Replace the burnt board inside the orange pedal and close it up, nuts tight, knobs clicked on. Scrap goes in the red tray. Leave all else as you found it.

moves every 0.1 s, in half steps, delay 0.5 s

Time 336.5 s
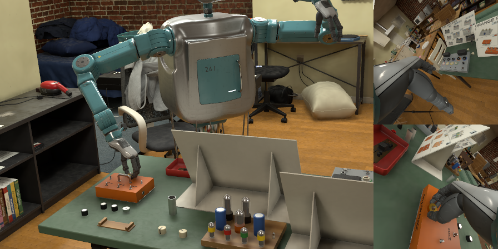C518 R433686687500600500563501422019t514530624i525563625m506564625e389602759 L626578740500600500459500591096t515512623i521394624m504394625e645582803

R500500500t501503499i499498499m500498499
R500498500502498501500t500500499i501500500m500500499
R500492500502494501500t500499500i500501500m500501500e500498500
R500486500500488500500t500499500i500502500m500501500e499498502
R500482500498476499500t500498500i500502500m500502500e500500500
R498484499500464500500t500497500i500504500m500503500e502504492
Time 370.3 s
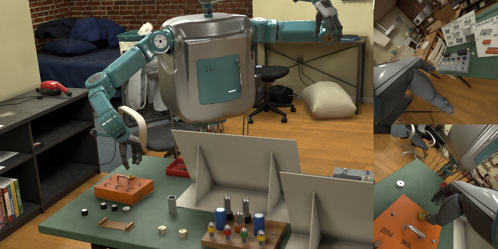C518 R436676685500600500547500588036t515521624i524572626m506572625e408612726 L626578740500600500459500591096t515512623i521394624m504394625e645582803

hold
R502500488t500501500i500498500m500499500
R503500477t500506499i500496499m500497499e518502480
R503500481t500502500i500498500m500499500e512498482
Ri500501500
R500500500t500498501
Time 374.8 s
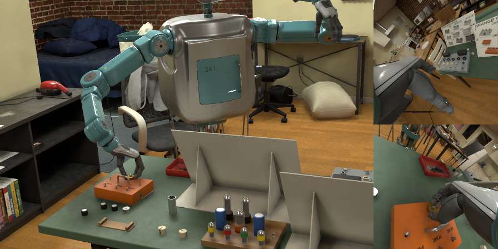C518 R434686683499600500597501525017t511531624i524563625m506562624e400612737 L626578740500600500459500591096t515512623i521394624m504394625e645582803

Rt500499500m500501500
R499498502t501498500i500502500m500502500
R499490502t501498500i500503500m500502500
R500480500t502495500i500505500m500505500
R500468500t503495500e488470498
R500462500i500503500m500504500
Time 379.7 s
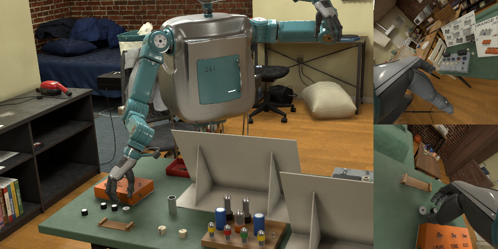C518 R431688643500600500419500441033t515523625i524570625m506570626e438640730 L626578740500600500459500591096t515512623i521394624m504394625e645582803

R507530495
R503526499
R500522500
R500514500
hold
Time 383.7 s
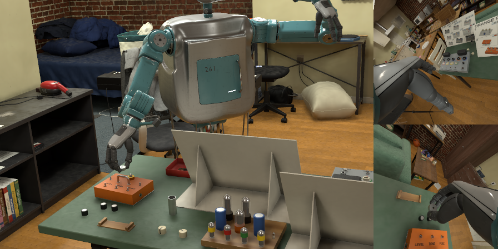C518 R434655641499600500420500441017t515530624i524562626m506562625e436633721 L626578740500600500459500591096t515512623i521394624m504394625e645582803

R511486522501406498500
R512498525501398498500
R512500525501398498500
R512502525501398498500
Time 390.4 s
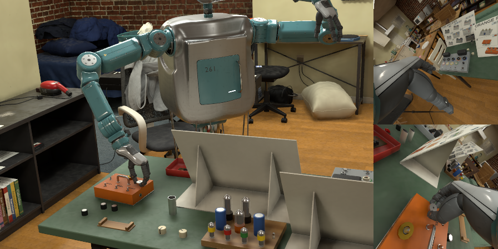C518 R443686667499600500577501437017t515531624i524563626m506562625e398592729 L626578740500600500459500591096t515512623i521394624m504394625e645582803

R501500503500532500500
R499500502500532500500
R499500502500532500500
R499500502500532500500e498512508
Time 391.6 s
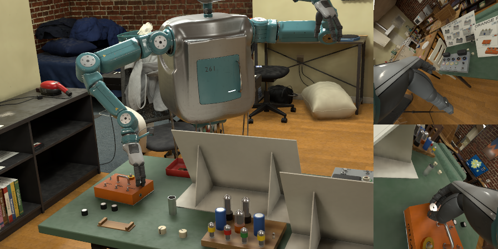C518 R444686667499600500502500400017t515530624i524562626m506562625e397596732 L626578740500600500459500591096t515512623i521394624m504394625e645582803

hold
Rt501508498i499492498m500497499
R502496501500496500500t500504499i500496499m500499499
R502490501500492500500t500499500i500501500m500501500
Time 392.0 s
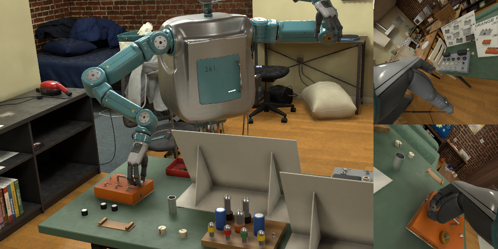C518 R444686667500600500450500413017t516530624i524562626m506562625e402609731 L626578740500600500459500591096t515512623i521394624m504394625e645582803

R502486501500486500500m500501500
R500484500500476500500t500498500i499501500m500502500
R500488500500462500500t500497500i499502500m500502500
R500494500503434499500t500495500i500505500m500505500
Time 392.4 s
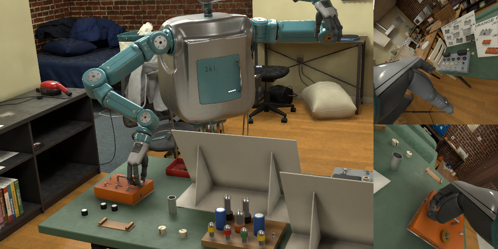C518 R444686667499600500450500413018t516530624i524563626m506562625e402609731 L626578740500600500459500591096t515512623i521394624m504394625e645582803

R498498499503410499500t500497500
R497498501500414500500t499498500m500504500
R499500502500430500500
R500500500501438498500
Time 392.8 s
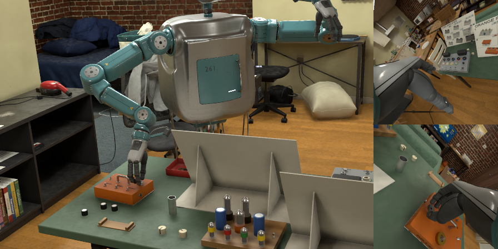C518 R444683667499600500467499406022t516528624i524565626m506564625e399603731 L626578740500600500459500591096t515512623i521394624m504394625e645582803

R498500499501444498500
R496500498500454500500i500500499
R498500499500464500500
R498500499500466500500m500500501
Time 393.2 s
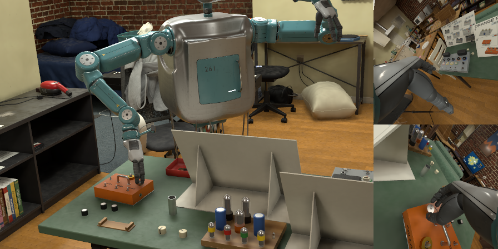C518 R444683668499600500526501403029t516525624i524569626m506569625e396591732 L626578740500600500459500591096t515512623i521394624m504394625e645582803

R498500499500466500500
R500500500500466500500
R502500501500462500500
R502500501502452501500
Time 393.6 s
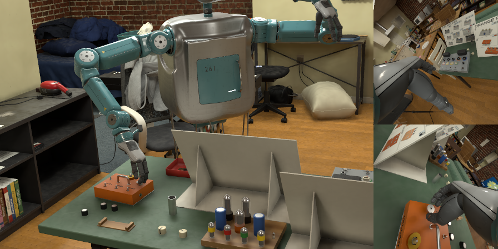C518 R443683667499600500557501418030t515525624i524569625m506569625e396589732 L626578740500600500459500591096t515512623i521394624m504394625e645582803

R503500499503440499500e514528487
R503500499501434498500
R501498498498422499500
R500500500500406500500
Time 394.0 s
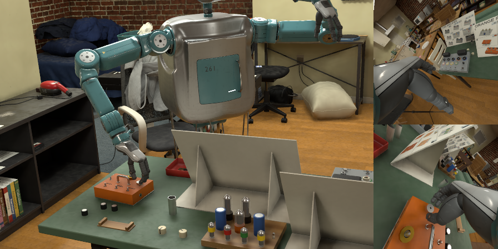C518 R443682667499600500576501435030t515525624i524569625m506569626e396591731 L626578740500600500459500591096t515512623i521394624m504394625e645582803

R501502498500396500500
R501502498502392501500
R500502500501390503500e588528430
R500500500501392503500
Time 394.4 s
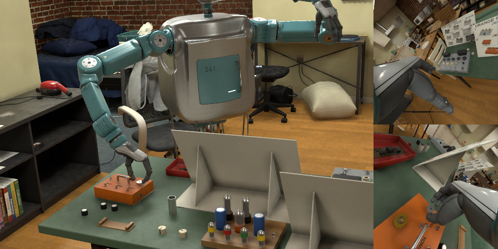C518 R443682667499600500596501471030t515524624i524569625m506569626e399596728 L626578740500600500459500591096t515512623i521394624m504394625e645582803

R501504498501412503500
R501514498501440503500
R498518499500464504500
R498516499500478504500
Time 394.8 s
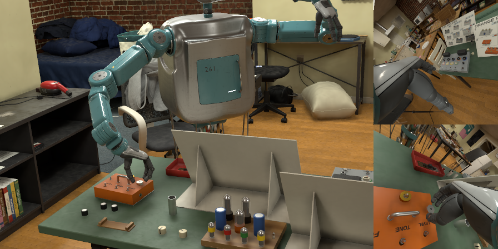C518 R444683667501600500589499546030t515524624i524569625m506569626e412608718 L626578740500600500459500591096t515512623i521394624m504394625e645582803

R498512499
R500506500500496500500
hold
hold
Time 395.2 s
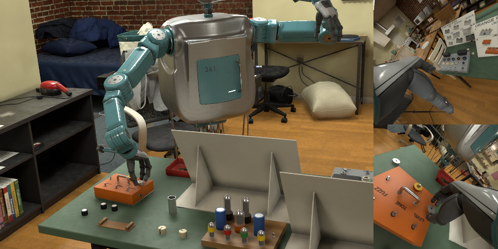C518 R444685667500600500548499588030t515524624i524569625m506569626e429611707 L626578740500600500459500591096t515512623i521394624m504394625e645582803

R500500500499502502500t500503500i500497500m500495499
R500500500499504502500t500504500i500492500
R500500500500504500500i500496501m500495500
R500500500500504500500t500503500i500496500m500496500
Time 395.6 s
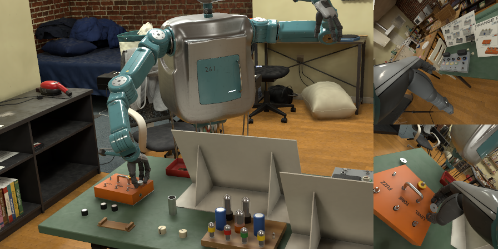C518 R444686667500600500544500590030t515524624i524569625m506569626e431611706 L626578740500600500459500591096t515512623i521394624m504394625e645582803

R500500500500504500500t500503500i499500500m500496500
R498500499500512500500t500503500
R498502499500548500500t500501500i500498500m500499500
R497502501500586500500t500505499i500495499m500497499
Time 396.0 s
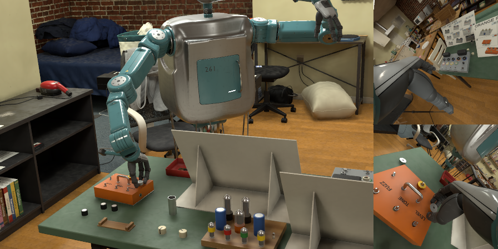C518 R444686667499600500545500589022t515528624i524564625m506564625e431611707 L626578740500600500459500591096t515512623i521394624m504394625e645582803

R497502501498604499500t501510497i499493498m500495498e408488557
R497500501498606499500t502511497
R497500501500608500500t503511497i499493498m500493497
R497500501500608500500
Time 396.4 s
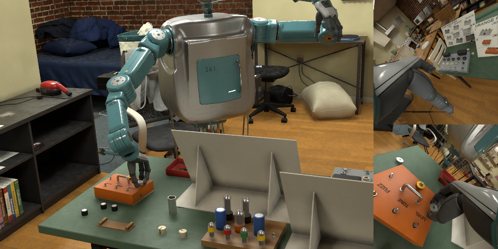C518 R444686667499600500559500581019t515529624i524564626m506562626e428612708 L626578740500600500459500591096t515512623i521394624m504394625e645582803

R496500503498608499500
R496500503498602499500
R498500504498576499500
R499500502498548499500
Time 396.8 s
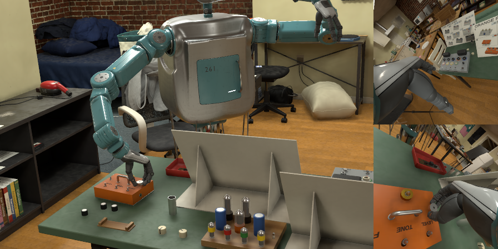C518 R444686667499600500599501516017t514530624i524562625m506562625e409607721 L626578740500600500459500591096t515512623i521394624m504394625e645582803

R499500502500534500500
R498500504500532500500
R498500504500532500500
R498500504500530500500
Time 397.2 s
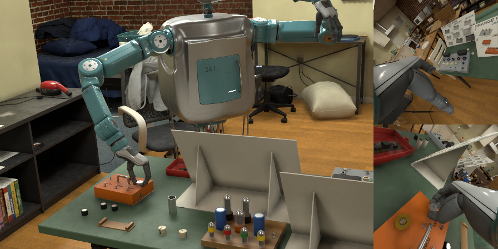C518 R443686667499600500586501449017t514530624i524562625m506562625e398597730 L626578740500600500459500591096t515512623i521394624m504394625e645582803

R498500504500530500500
R500500504500532500500
R500500504500534500500
R501500503500534500500
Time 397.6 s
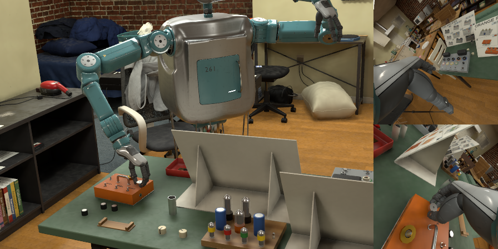C518 R443686667499600500571501430017t515530624i524562625m506562625e397593730 L626578740500600500459500591096t515512623i521394624m504394625e645582803

R501500503500534500500
R499500502500534500500t504510497e497512510
R501500503500536500500
R501500503499558502500
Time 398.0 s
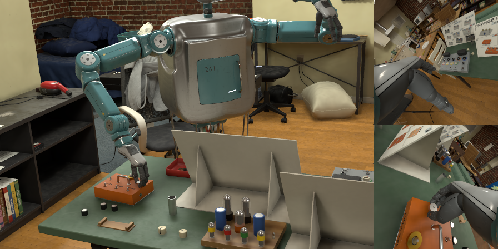C518 R443686667499600500553501415017t515530624i524562625m506562625e396592731 L626578740500600500459500591096t515512623i521394624m504394625e645582803

R502500501499586502500e512560511
R502500501500604500500
R501500503500606500500
R504500502499572502500
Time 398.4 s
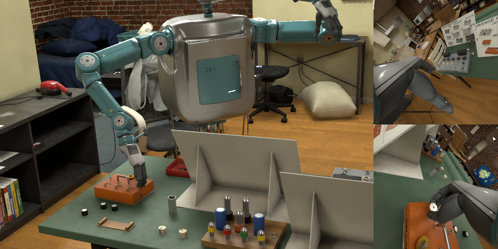C518 R443686667500600501533501406017t515530624i524563625m506562625e396593732 L626578740500600500459500591096t515512623i521394624m504394625e645582803

R504500502499530502500
hold
hold
R502498501t502509498i499494499m500495499
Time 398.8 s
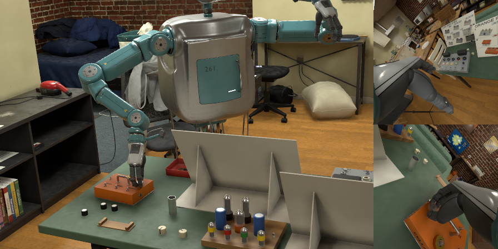C518 R443686667500600501462501408017t516530624i524562625m506561625e401610734 L626578740500600500459500591096t515512623i521394624m504394625e645582803

R502496501500496500500t501504499i499498499m500498499
R502492501500492500500t500499500i500500499m500500499
R502484501500488500500i500501500m500501500
R500480500500476500500t500498500i500501500m500501500
R500484500502462501500t500498500i500502500m500502500
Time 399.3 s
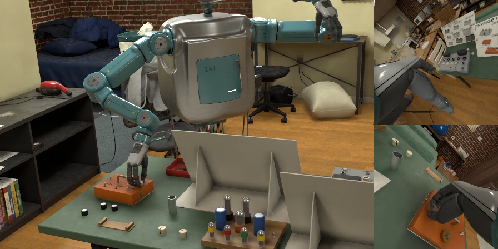C518 R443686667500600500450500414017t516530624i524562625m506561625e403614734 L626578740500600500459500591096t515512623i521394624m504394625e645582803

R498492499502434501500t500495500i500505500m500505500
R498498499500410500500t500497500m500506500
R497498501501414498500
R499500502501428498500i499501500
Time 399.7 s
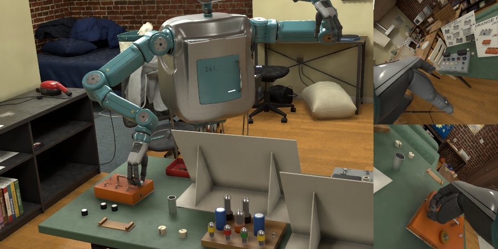C518 R444684667500600500456500410020t516529624i525564626m507563625e401609734 L626578740500600500459500591096t515512623i521394624m504394625e645582803

R500500500501436498500t499499501
R498500499501444498500
R496498498500454500500
R498500499500462500500
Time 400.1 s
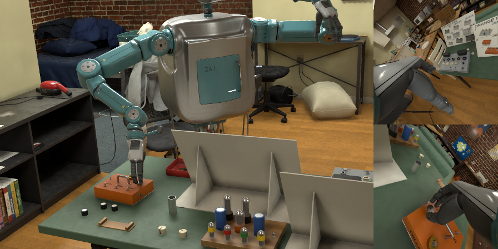C518 R443682667499600500507500400028t516525624i525569626m507568625e396594734 L626578740500600500459500591096t515512623i521394624m504394625e645582803

R500500500500464500500
R500500500500464500500
R500500500500464500500
R501500498500460500500
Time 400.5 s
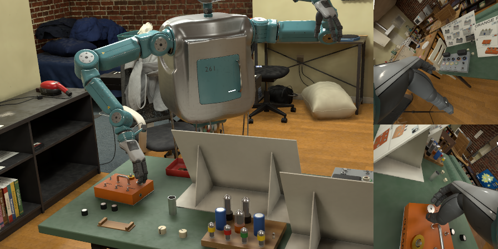C518 R443682668500600501550501413030t515524625i524569626m507569625e395590732 L626578740500600500459500591096t515512623i521394624m504394625e645582803

R500502500500448500500e510526490
R503500499500436500500
R503498499500428500500
R500500500500414500500
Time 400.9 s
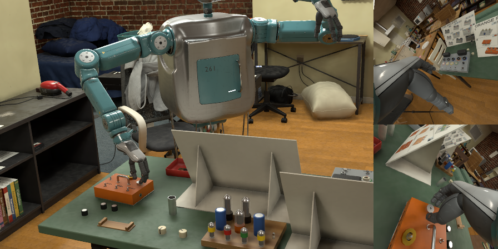C518 R443682667499600500571501429030t515524625i524569626m507569625e396591732 L626578740500600500459500591096t515512623i521394624m504394625e645582803

R500502500502400501500
R501502498502394501500
R501500498502392501500
R502500501501390503500e589516428
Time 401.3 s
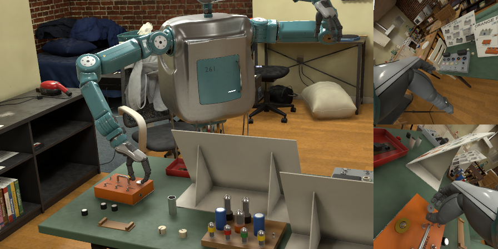C518 R443682667499600500593501463030t515524625i524569626m507569625e399599729 L626578740500600500459500591096t515512623i521394624m504394625e645582803

R502502501501398503500
R499508497501422503500
R498516499501450503500
R498518499500470504500
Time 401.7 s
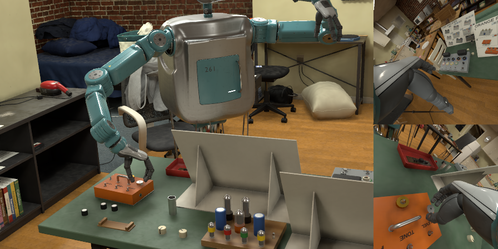C518 R443682667500600500597500525030t515524625i524569626m507569625e409609721 L626578740500600500459500591096t515512623i521394624m504394625e645582803

R498516499498484504500
R498508499499494502500
hold
R500500500
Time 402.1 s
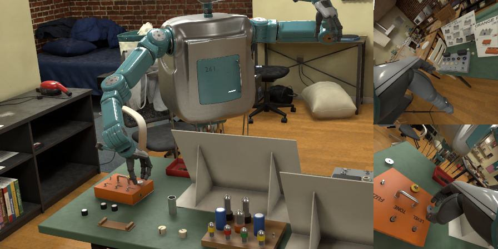C518 R444684667501600500553499585030t515524625i524569626m507569625e429612708 L626578740500600500459500591096t515512623i521394624m504394625e645582803

hold
Rt500505500i500496500m500496500
Rt500507500i500494500m500495500
R500502500500502500500m500495500
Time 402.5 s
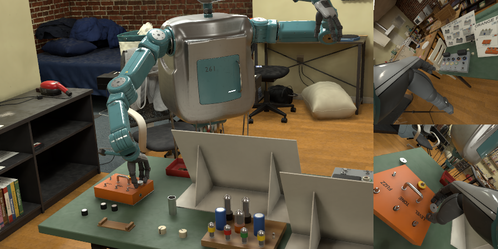C518 R444686667500600500544500590030t515524625i524569626m507569625e431612707 L626578740500600500459500591096t515512623i521394624m504394625e645582803

R500502500500504500500t500506500i500494500m500495500
R500500500500504500500t500503499i500498500m500499500
R500502500500504500500t501508498i500497499m500498499
R500502500500516500500t501512496i499495498m499496498
R500502500500552500500t501509497i499496498m500497498
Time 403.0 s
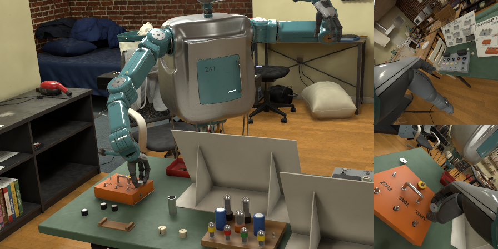C518 R444686667500600500544500590022t515529625i524565626m507565625e431612707 L626578740500600500459500591096t515512623i521394624m504394625e645582803

R499502502500588500500
R499500502500604500500t502509498i499496499m500497499e410494560
R497500501498606499500t503510497i499495499
R497500501498608499500t503511497m499496499
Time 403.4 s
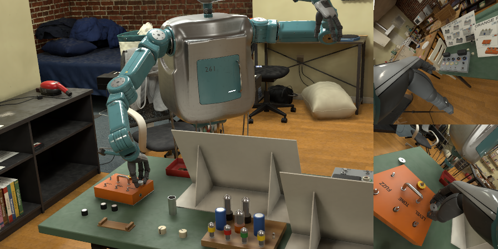C518 R444686667499600500547500588019t515530625i524564626m507564626e431612707 L626578740500600500459500591096t515512623i521394624m504394625e645582803

R499500502498608499500
R500500500498608499500m500495498e433436552
R500500500498600499500i499494498
R500500500499574497500
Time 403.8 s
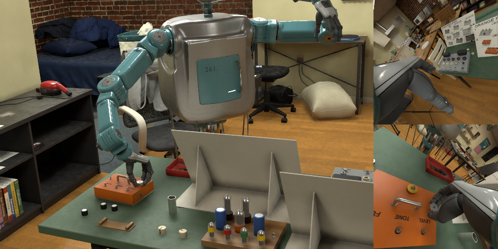C518 R443686667498600500590501543018t514531624i524563625m507564625e413611719 L626578740500600500459500591096t515512623i521394624m504394625e645582803

R500500500499548497500
R498500499498536499500
R500500500499534502500t503507498i499496499m500498499
R500500500499532502500
